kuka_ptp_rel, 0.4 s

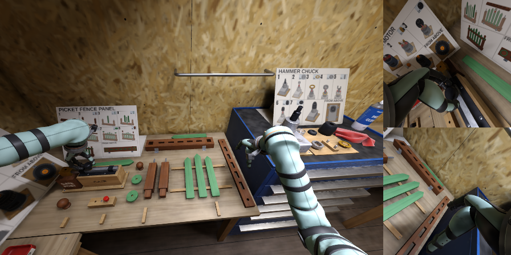R joints 26 32 7 126 79 -133 69, 469 -300 187, 0 0 -100, 100 0 0, 81, tips 13 -10 103, 18 89 104, 3 90 105. L joints 83 65 -83 80 111 -107 161, 560 365 140, 0 -24 -97, 4 -97 24, 35, tips 13 -16 104, 20 -63 105, 5 -63 106. Torso joints 236. Base. Camera 154 -15 614, 78 -14 -61, -16 -99 2

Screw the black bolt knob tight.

R: PTP_REL {A1 0.00, A2 -0.01, A3 0.03, A4 -0.05, A5 -0.03, A6 0.05, A7 -0.07}
L: PTP_REL {A1 0.02, A2 -0.05, A3 -0.01, A4 -0.04, A5 0.02, A6 -0.03, A7 0.01}
L: GRIP(23.5)
L: SET_thumb({thumb_x 0.1, thumb_y -4.9, thumb_z 0.0})
L: SET_index({index_x 0.0, index_y 5.8, index_z 0.0})
L: SET_middle({middle_x 0.2, middle_y 7.0, middle_z -1.0})
